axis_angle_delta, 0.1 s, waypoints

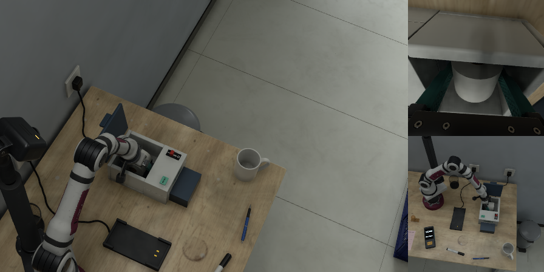R 337 326 926, 24 24 -94, -71 71 0, 73. Camera 10 -639 2789, 26 45 -85, 93 -36 9

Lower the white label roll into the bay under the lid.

position: 0.0 0.0 0.0; rotation: 0.70 -0.08 -0.71 0.9; gripper: 8.0
